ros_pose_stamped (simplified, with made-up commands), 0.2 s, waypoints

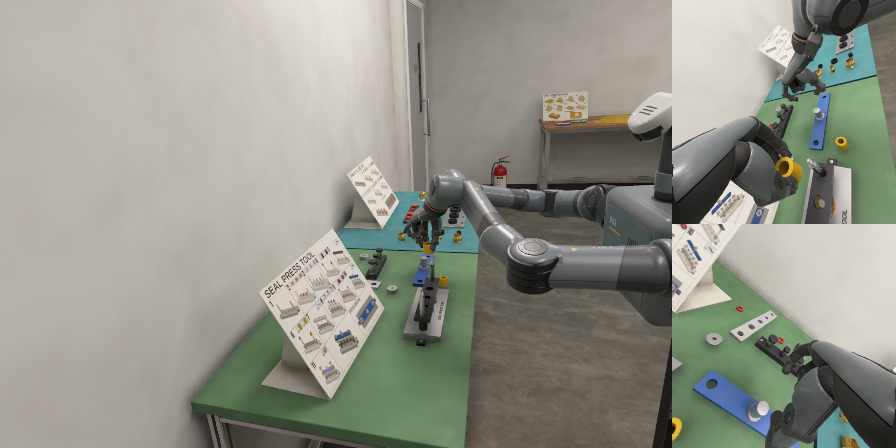R 576 -450 137, 0 0 -100, 98 -18 0, 34, tips 17 12 111, 27 80 113, 6 44 75, -13 40 66. L 565 -222 205, -1 0 -100, -55 83 1, 23, tips 17 -28 123, 25 -68 125, 6 -67 124, -14 -43 56. Base. Camera 604 1029 721, 18 -93 -33, -98 -15 -10
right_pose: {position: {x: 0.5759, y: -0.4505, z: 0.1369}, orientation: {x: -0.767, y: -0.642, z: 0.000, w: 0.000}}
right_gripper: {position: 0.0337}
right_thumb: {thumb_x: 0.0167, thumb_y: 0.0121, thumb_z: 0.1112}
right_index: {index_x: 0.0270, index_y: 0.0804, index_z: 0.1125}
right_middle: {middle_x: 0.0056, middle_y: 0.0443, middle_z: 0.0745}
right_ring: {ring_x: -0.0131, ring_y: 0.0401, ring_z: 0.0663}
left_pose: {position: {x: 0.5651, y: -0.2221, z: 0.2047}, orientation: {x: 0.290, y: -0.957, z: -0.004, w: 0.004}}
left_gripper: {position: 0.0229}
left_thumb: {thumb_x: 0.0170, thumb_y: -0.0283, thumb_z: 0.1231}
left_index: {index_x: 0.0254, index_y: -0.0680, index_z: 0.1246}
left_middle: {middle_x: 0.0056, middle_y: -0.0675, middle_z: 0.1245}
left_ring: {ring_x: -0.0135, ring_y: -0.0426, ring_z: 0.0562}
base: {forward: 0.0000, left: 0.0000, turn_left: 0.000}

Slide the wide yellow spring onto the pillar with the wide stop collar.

right_pose: {position: {x: 0.5758, y: -0.4513, z: 0.1331}, orientation: {x: -0.768, y: -0.641, z: 0.000, w: -0.001}}
right_gripper: {position: 0.0341}
right_thumb: {thumb_x: 0.0168, thumb_y: 0.0120, thumb_z: 0.1112}
right_index: {index_x: 0.0269, index_y: 0.0806, index_z: 0.1129}
right_middle: {middle_x: 0.0056, middle_y: 0.0443, middle_z: 0.0746}
right_ring: {ring_x: -0.0133, ring_y: 0.0401, ring_z: 0.0664}
left_pose: {position: {x: 0.5587, y: -0.2494, z: 0.1951}, orientation: {x: 0.269, y: -0.963, z: 0.000, w: 0.001}}
left_gripper: {position: 0.0080}
left_thumb: {thumb_x: 0.0190, thumb_y: -0.0471, thumb_z: 0.1172}
left_index: {index_x: 0.0244, index_y: -0.0590, index_z: 0.1224}
left_middle: {middle_x: 0.0056, middle_y: -0.0566, middle_z: 0.1205}
left_ring: {ring_x: -0.0134, ring_y: -0.0426, ring_z: 0.0561}
